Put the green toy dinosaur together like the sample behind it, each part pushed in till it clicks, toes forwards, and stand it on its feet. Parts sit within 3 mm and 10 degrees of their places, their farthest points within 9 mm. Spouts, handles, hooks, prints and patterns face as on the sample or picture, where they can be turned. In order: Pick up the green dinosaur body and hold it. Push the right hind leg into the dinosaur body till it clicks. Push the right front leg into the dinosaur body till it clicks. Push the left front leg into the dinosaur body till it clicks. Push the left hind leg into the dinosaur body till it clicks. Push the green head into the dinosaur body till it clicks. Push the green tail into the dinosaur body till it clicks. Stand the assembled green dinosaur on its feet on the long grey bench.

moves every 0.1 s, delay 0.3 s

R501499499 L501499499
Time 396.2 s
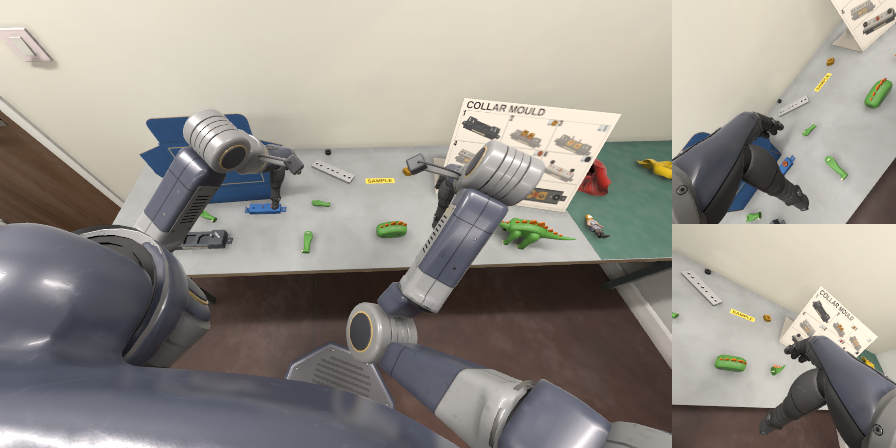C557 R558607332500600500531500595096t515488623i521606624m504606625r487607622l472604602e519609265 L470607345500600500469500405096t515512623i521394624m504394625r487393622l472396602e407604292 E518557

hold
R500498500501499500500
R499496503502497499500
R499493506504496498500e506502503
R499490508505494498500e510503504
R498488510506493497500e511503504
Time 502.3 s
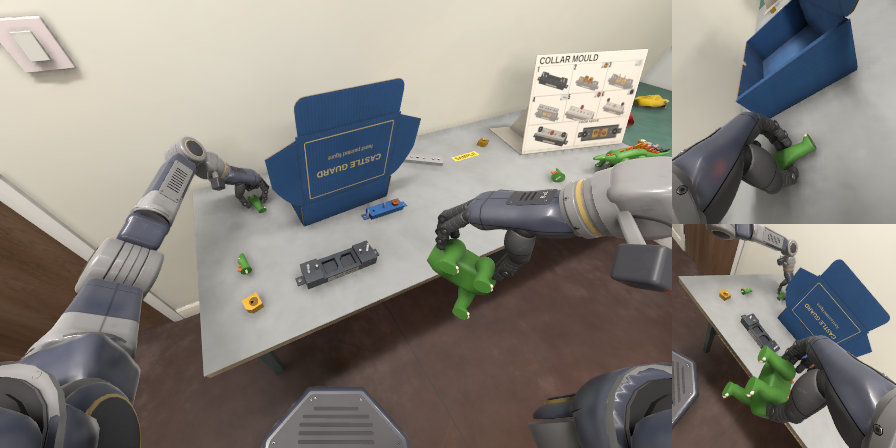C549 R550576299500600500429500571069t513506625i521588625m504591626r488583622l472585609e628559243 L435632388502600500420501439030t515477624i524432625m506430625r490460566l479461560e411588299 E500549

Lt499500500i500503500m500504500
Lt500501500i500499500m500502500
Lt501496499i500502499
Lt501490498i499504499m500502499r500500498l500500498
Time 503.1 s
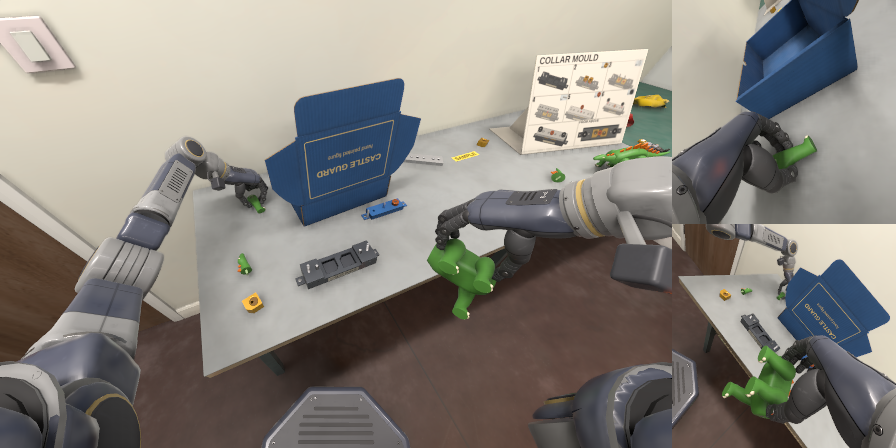C549 R550576299500600500429500571069t513506625i521588625m504591626r488583622l472585609e628559243 L435632388501600500420501439023t515474624i524437625m507435625r490460565l478461559e411588299 E500549

L500495499l500500498
L500488499r500500497l500500498
L501479499
L500477499m500504499r500499497l500499498
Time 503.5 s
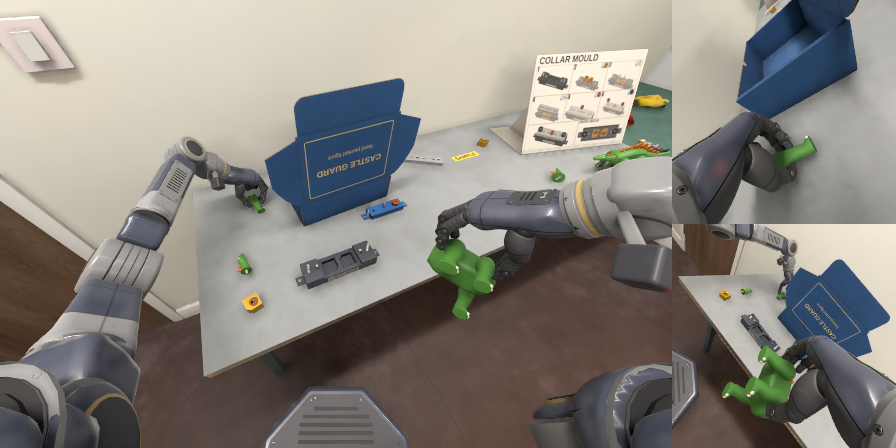C549 R550576298500600500429500571069t513506625i521588625m504591626r488583622l472585609e628559243 L435632388501600500420501439022t515473624i523438625m506436624r490460561l479460555e411588298 E500549

L500479499
L500485499
L500493498r500499498l500499498
hold
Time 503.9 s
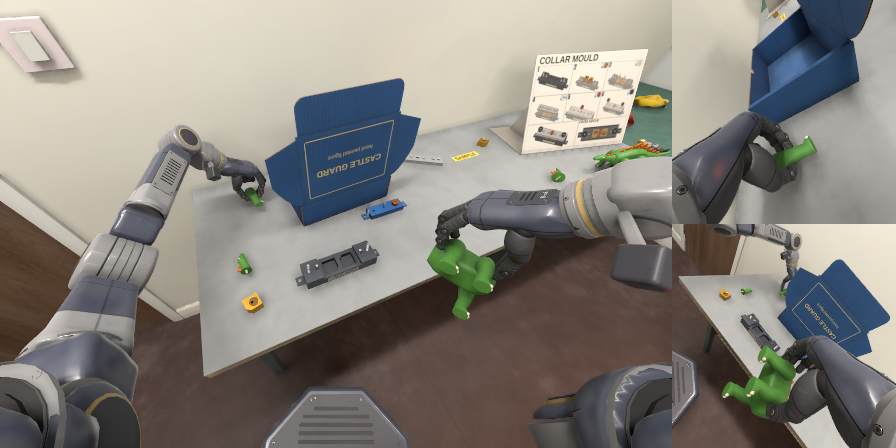C549 R550576298500600500429500571069t513506625i521588625m504591626r488583622l472585609e628559243 L435624388501600500421501439022t515474624i523438625m506436625r490459558l479460553e410585299 E500549

hold
Rt503523498 L499496492500503500500r499499499
L498493483500507500500
L497489472500511500500
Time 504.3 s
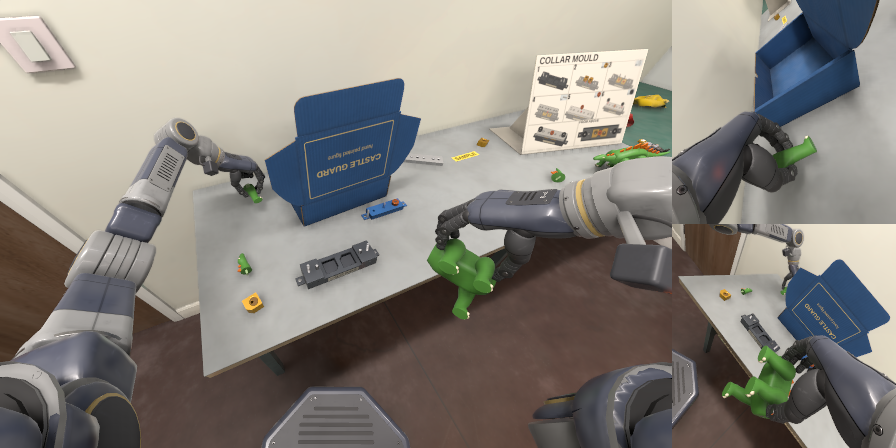C549 R550576298500600500429500571069t513506625i521588625m504591626r488583622l472585609e628559243 L435621388501600500420501439022t515473624i523438625m506436625r490458556l478459551e409584299 E500549

L497487463500515500500e483505485
L497487462500517500500
L497489465500518501500
L497493470499518501500
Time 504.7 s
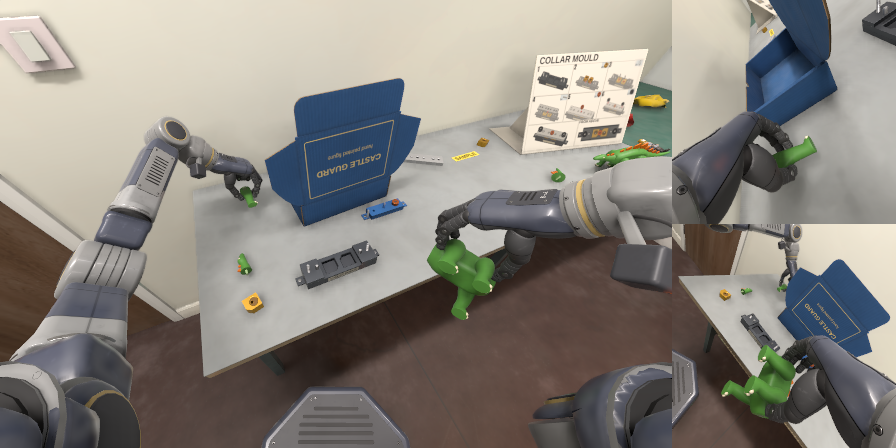C549 R550576298500600500429500571069t514506625i521588625m504591626r488583622l472585609e628559243 L435618379501600500413501450022t515473624i523438625m506436625r490458556l478458551e406586296 E500549

Rt500523498 L497497474499518500500
L497499479499518500500
L497501483499518500500
L497504487500518500500
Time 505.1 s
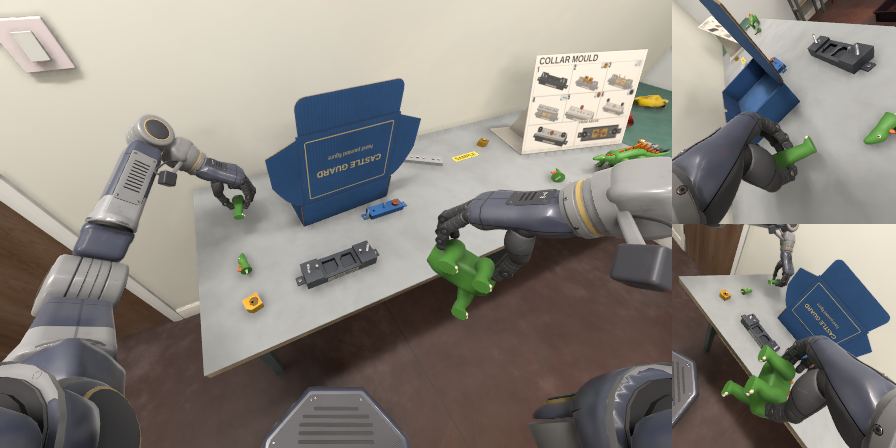C549 R550576299500600500429500571069t514506625i521588625m504591626r488583622l472585609e628560243 L433614365500600500403500475022t515473624i523438625m506436625r490458556l478458551e400588291 E500549

L497507491500518500500
L497511496499517501500
L496514502500517501500
L497517507500517501500
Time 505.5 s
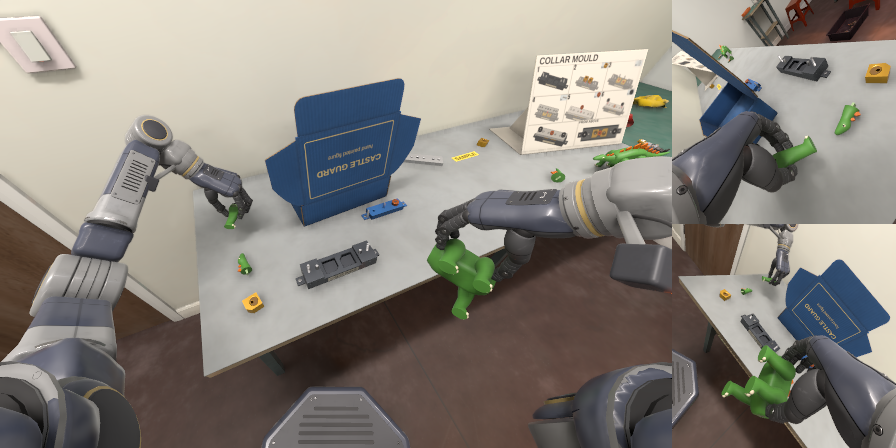C549 R550576299500600500429500571069t514506625i521588625m504591626r488583622l472585609e628560243 L432615358500600500400500503022t515473624i523438625m506436625r490458556l478458551e400587291 E500549

L497517509500516501500
L498514507500513500500
L498509504500508500500
L499504502501504501500
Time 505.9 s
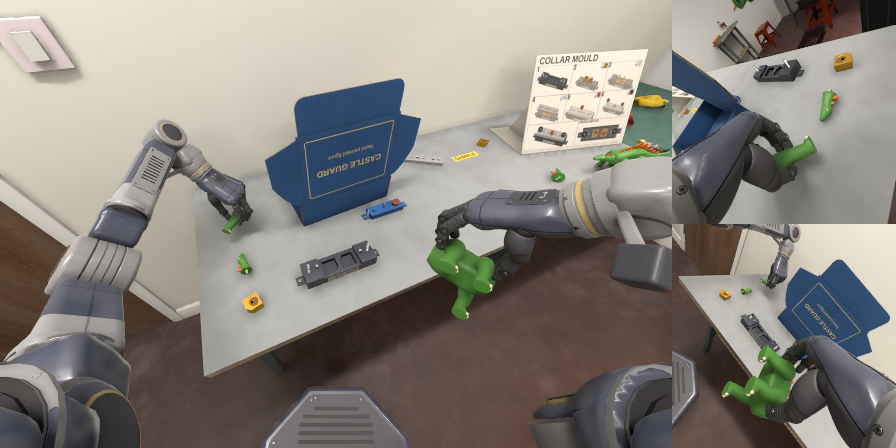C549 R550576299500600500429500571069t514506625i521588625m504591626r488583622l472585609e628560243 L431622360499600499404499529022t515473624i523438625m506436625r490458556l478458551e405584296 E500549

hold
L500499499500500500500
hold
hold
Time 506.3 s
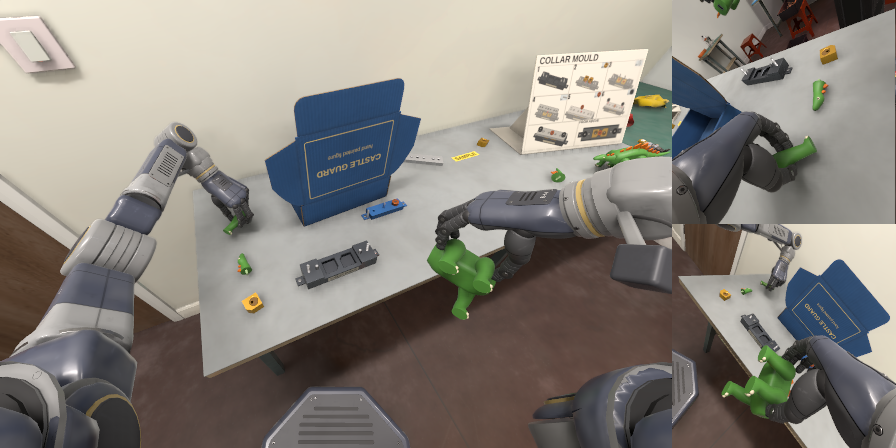C549 R550576298500600500429500571069t514506625i521588625m504591626r488583622l472585609e628559243 L430626362498600500408498539022t515473624i523438625m506436625r490458556l478458551e410580301 E500549

L500504498
Rt500523498i499485500 L500509498500500499500
L500512499
L500512499
